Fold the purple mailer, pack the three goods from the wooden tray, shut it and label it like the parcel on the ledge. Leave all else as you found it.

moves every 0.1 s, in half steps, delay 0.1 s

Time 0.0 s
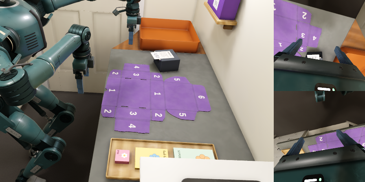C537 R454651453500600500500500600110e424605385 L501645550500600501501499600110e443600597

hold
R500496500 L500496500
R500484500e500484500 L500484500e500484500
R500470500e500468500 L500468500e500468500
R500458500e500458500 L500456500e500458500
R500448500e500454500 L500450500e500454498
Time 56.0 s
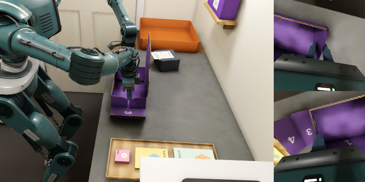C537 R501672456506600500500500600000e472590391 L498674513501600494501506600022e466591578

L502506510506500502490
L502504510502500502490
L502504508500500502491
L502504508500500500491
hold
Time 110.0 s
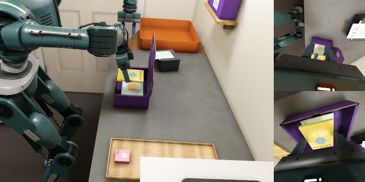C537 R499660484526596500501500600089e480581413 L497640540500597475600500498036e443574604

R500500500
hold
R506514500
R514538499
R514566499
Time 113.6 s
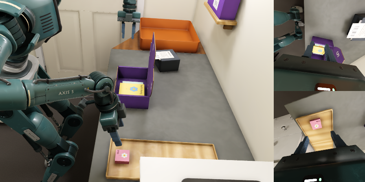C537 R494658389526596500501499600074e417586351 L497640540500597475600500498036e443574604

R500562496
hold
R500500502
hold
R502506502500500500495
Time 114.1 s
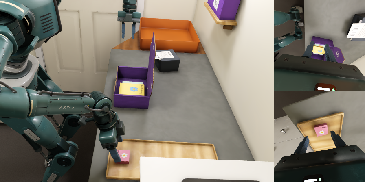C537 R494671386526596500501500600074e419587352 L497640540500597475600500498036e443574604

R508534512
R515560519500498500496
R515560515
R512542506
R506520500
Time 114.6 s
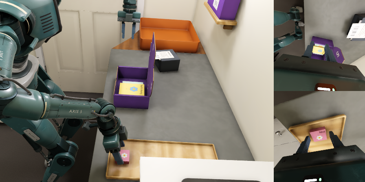C537 R496681389526596500500500600065e428588354 L497640540500597475600500498036e443574604

hold
hold
R500502500500500500495
hold
R500502500500500500495
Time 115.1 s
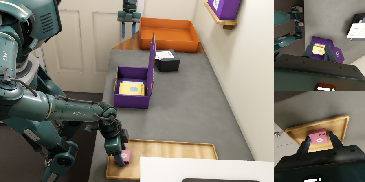C537 R497683389527596500501500600060e430589355 L497640540500597475600500498036e443574604

R500502500500500500495
R500500500502500500495
R500500500502500500495
R500502500500500500495
R500502500500500500495
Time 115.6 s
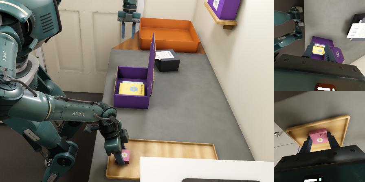C537 R497683388527596500501500600050e429589354 L497640540500597475600500498036e443574604

hold
R500502500500500500495
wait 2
R498480500500500500504
R498456500
R500438500500498500500
R500430500500494502500
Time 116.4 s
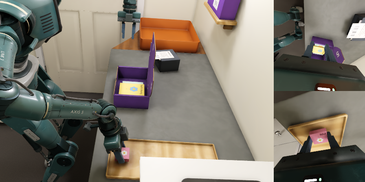C537 R497679389527596500501500600049e427588354 L497640540500597475600500498036e443574604

R500426504498482504500
R500428508496470504500
R499436524496464504500
R498446544496462506500
R498462560498462506500
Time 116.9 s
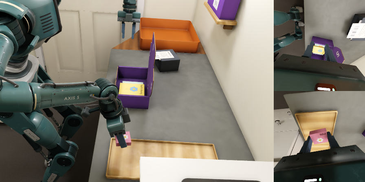C537 R497660391524597503480501598049e421586352 L497640540500597475600500498036e443574604

R499478570498464504500
R499490574500462502500
R499498574500462502500
R499502576500464502500
R499502576500464502500e553488524
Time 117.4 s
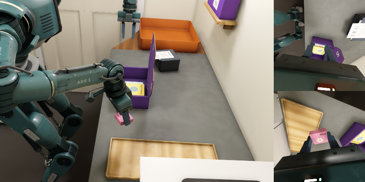C537 R496654409518598509447501585049e432584355 L497640540500597475600500498036e443574604

R499500576502462502500e553484528
R501502576502462502500
R503504576502464500500
R503504574502464500500
R503506574502462500500
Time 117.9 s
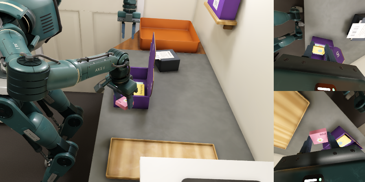C537 R496654430511598515421500561049e446581363 L497640540500597475600500498036e443574604

R505506574504462498500
R505506576504464498500
R507506574504464498500e550498550
R507508574504462498500
R507508574504464496500
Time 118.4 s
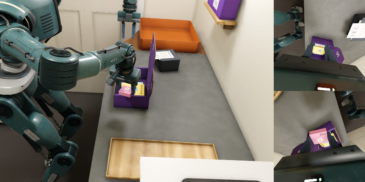C537 R498656450506598521405499530049e460581375 L497640540500597475600500498036e443574604

R507508574506466496500
R507506574506468498500
R505506574504482498500
R505506574e534500563
R507506574500500500500
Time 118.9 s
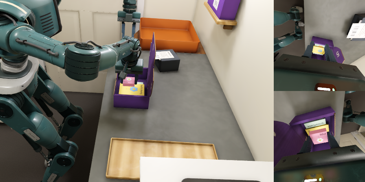C537 R499658470501597526400500501049e471585389 L497640540500597475600500498036e443573604

R506506568
R502504542
hold
hold
hold
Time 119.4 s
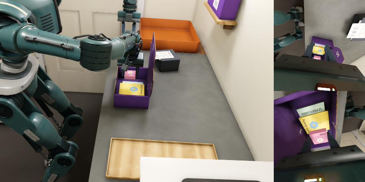C537 R500660483501597526400501501049e477585401 L497640540500597475600500498036e443574604

R510526500
R516554499
R510572498
R504574498
R500556500e503524514
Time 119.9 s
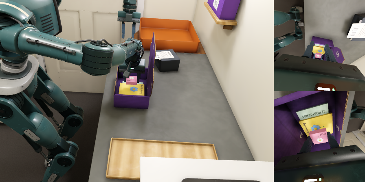C537 R503669483501597526400500501049e477591403 L497640540500597475600500498036e443574604

R500532500500500500513
R500512500
hold
hold
R500500500
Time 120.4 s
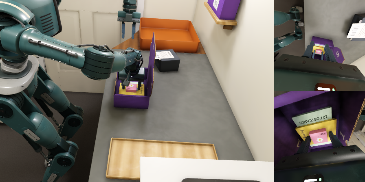C537 R503678483501597526400500501062e477595405 L497640540500597475600500498036e443574604

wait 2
R500466500 L533472483496498500500
R500430498500500500474 L567444466490496502500
R504408490502502500500 L580434455488494502500
R507402478504502500500e487450462 L582444457490494502500e552482444
R514408451504502500500e478454447 L587478459492496500500e558496436
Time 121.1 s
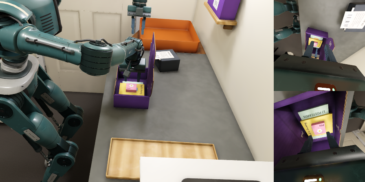C537 R503663482501596527400500502043e477589401 L511629532499595469600501502036e450572597

R519420429504502502500e468464433 L585508463494496500500e554510436
R521428419506504502500e461472431 L555518476
R521430417
R519428419504502500500
R521428417504502502500
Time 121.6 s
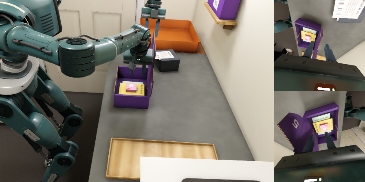C537 R508641462501595531400500505036e468579384 L525629526499594466600502504036e461572584

R523430415504502502500
R527438423504502500500
R550470450502502500500e498488500
R569504479
R550512496
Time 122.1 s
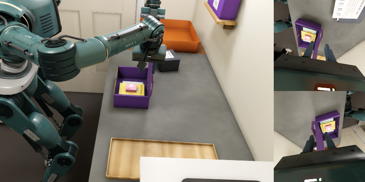C537 R518627444501594535400499507036e460576375 L525629526500594466600502504036e461572584

R518506499
hold
hold
R500502502
hold
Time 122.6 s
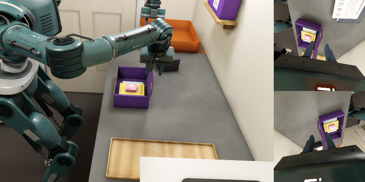C537 R522628444501594534400499506036e463576379 L525629526500594466600502504036e461572584

R500502500
R500502502
hold
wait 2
R502500500 L502500500
R508500500 L508500502 B497501499
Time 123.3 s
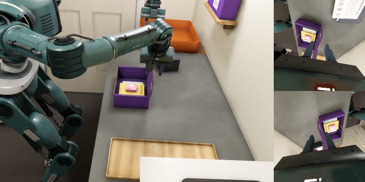C537 R522629444501594534400499507036e463577379 L525629526500594466600502504036e461572584

R516500501 L512500504 B494502497
R520500503500498500500 L514498503498498500500 B491503496
R524500505 L518498503 B489503496
R528500505500498500500 L524500503500498500500 B487503495
R528498505 L524500503 B486504494
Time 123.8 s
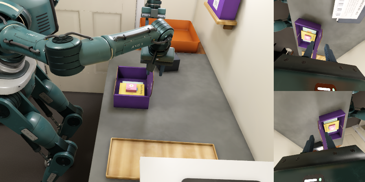C537 R523629445501594534400499507036e461577382 L525629527499594465600502504036e460573583

R526500503500498500500 L522500503500498498500 B487504495
R524502505 L520500505500498498500 B489503496
R522502505500498500500 L518502505500498500500 B491503496
R516500501 L512500501 B493502497
R508498501 L506500500 B496501498
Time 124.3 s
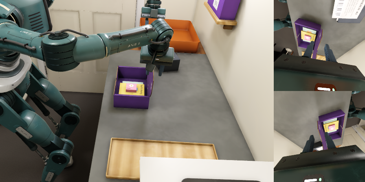C537 R523629445501594535400498507036e457578388 L525629526500594465600502503036e458575578

R504500500
hold
hold
hold
hold
R497530512500500500488 L499532490500500500488
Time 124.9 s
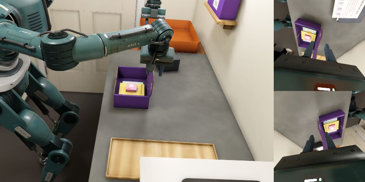C537 R523629444501594535400498507036e456578389 L525629526500594465600502503036e457575578

R494558522500500500464 L499560482500498500464
R496556522 L499556484
R499534514 L501532490
R498514506 L500514494
R498506500500502500500 L500504498500498500500
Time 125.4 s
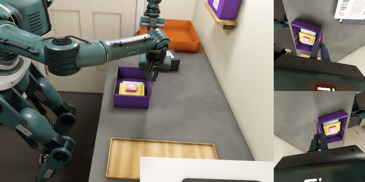C537 R522639448501594534400498507004e457583390 L525639523500594465600502504006e458580577

R494504500500514502500 L494502498500484502500
R490504503500530502500 L490502497502470502500e487486521
R486502503500536498500 L486504497502464500500e486482525
R484502503500536496500 L484504497502464498500e482480527
R484502505500536498500e483482479 L484504495500464498500e484478523
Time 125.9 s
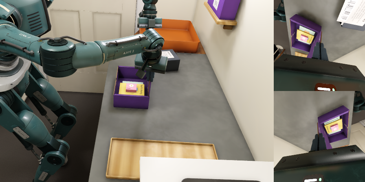C537 R520639449508594533403499525002e455582387 L523640523507594466598501522002e456578581

R484502507500538498500 L484504495500462498500
R484502507502538498500 L484504495500462498500
R486502507502536496500 L485506493500464498500
R487502509502536496500 L485506493500464500500
R487502509502536498500 L485506493500464500500
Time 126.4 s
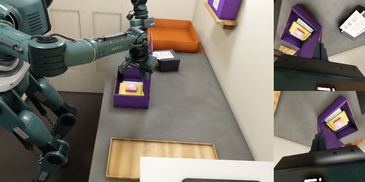C537 R515640450523593528417503556002e451578382 L519640521523593471584496554002e452572587

R487504509504536496500 L485508493500462498500
R485504511504536494500e496486498 L483508491498462494500
R483506511505536492500e498488500 L481510491497464492500
R483508511505536490500 L481512493497466490500
R483508511505534490500 L481512493497466490500
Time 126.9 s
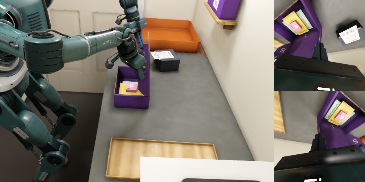C537 R511640452538590520442507581002e449575381 L514640519538590479560493579002e450566587

R483508511505534490500 L483514493495466490500
R483510511507534487500 L481516493495466488500
R481512509507532485500 L481518493493466486500
R481514509509530485500 L481520493493468484500
R481516509511530483500 L482520495493468484500
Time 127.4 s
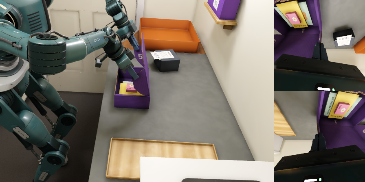C537 R506642455556582510471509595002e451577382 L509642516556582488532492594002e451565585

R481518509511530481500e517524521 L482524495491470483500
R480520507511528481500 L482524497491470481500
R480524507511526479500 L482528497488472477500
R480526505512524477500 L484528497488474477500e520548477
R482528505512522473500 L486530499488476475500e520554473
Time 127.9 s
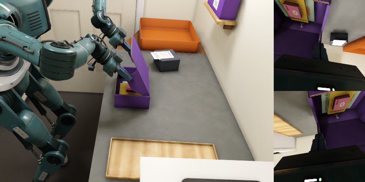C537 R501647458574567500497503600002e455585387 L503646513574567497506498600002e455574582

R484530503512518473500 L486532501488480473500e518560471
R484530501508512471500 L488534503492488472500e516556475
R484530497502504472500 L488534507498494470500
R485532493496496470500e503538520 L491534511504500470500e499568490
R489530491490492473500e497538512 L493532513510504473500e490574505
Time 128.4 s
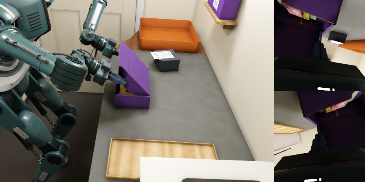C537 R496654460590544496508494599002e458600394 L498654512590543501496507600002e460589574

R494518494493496482500e494530502 L497522512509502483500e491550509
hold
R502500496
L503504508
L503504508500496502516
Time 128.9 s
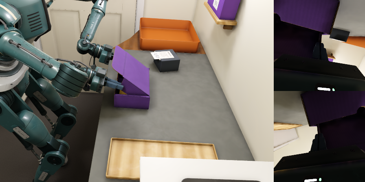C537 R494658459595531498503497600002e458605396 L497657512595530498501503600002e459599575

hold
hold
hold
L498500500
L484496501e493516509
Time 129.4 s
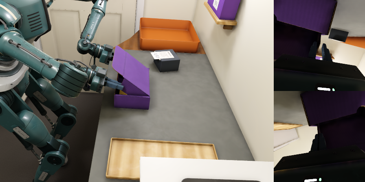C537 R494657459595531497504497600002e458605396 L497658513595531500499503600018e458599575

L470488506500502502500e482522527
L470474536503506510500e461500573
L478458564505510520482
L493430551506512524500
Re500500500 L507408514504514526500e462400557
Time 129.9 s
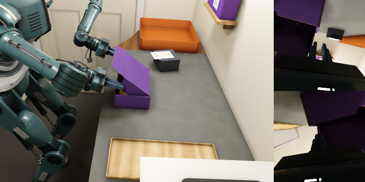C537 R494657459595531497504498600002e458605396 L491653521592539497503501600014e451597589

L512408477504514526500e485400517
L511422451504514526500
L501456422504514526500
L491484402504514526500e549466422
L481502395504514526500e550472416
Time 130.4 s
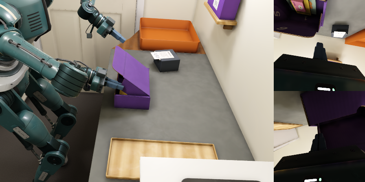C537 R494657459595531497504498600002e458605396 L493632513579559488516499599000e449575591

L473512406504514524500e541484423
L468530442501510512500
L469546482498504498500
L480552501497500488500
L488552503497500484500
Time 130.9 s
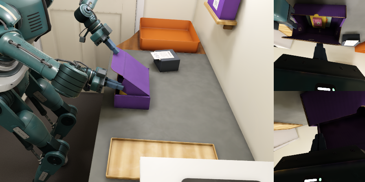C537 R494658459595531497503497600002e458605396 L486637494569570482525500597000e458575575

L498550502495500482500e509544485
L504544504495498484500e507536489
L502516504500500494500e502514498
R500500500500500502516 L496488502502500506500
L498470502503500510500
